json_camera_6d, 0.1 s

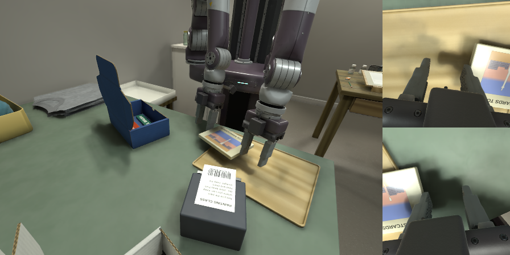R 47 -14 656, -16 89 42, -60 -42 68, 51. L 174 79 505, -15 90 40, -60 -41 69, 51. Base. Camera 379, 2 -86 -52
{"right": {"position": [0.047, -0.014, 0.656], "rotation": [-0.783, 0.140, -0.606, -0.600, -0.425, 0.678], "gripper": 0.051}, "left": {"position": [0.174, 0.079, 0.505], "rotation": [-0.786, 0.137, -0.603, -0.599, -0.411, 0.687], "gripper": 0.051}, "base": [0.000, 0.000, 0.000]}

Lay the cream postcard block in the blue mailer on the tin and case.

{"right": {"position": [0.049, -0.017, 0.651], "rotation": [-0.782, 0.139, -0.607, -0.603, -0.412, 0.683], "gripper": 0.052}, "left": {"position": [0.172, 0.074, 0.506], "rotation": [-0.787, 0.140, -0.601, -0.596, -0.422, 0.683], "gripper": 0.052}, "base": [0.000, 0.000, 0.000]}
